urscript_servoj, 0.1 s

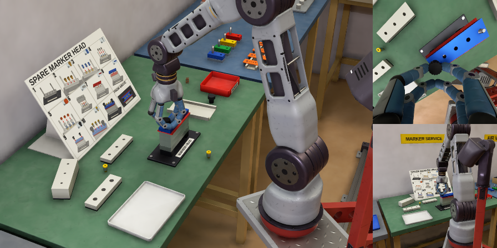R joints 62 12 119 0 49 112, 494 -386 141, -1 0 -100, -100 -10 1, 21, tips 17 -17 146, 18 19 147, -18 5 142, -18 -5 142. Torso joints 378. Base. Camera 1003 909 1078, -33 -76 -56, -91 41 0
servoj([1.0899, 0.2153, 2.0842, -0.0049, 0.8485, 1.9595])
rq_move(213)
set_thumb([0.017, -0.017, 0.146])
set_index([0.018, 0.019, 0.147])
set_middle([-0.018, 0.005, 0.142])
set_ring([-0.018, -0.005, 0.142])
set_torso([0.378])
set_base([0.000, 0.000, 0.0000])

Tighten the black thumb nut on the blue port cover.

servoj([1.0941, 0.2152, 2.0844, -0.0030, 0.8486, 1.9128])
rq_move(243)
set_thumb([0.019, 0.004, 0.137])
set_index([0.016, -0.010, 0.134])
set_middle([-0.018, -0.011, 0.133])
set_ring([-0.018, 0.010, 0.134])
set_base([0.000, 0.000, 0.0002])
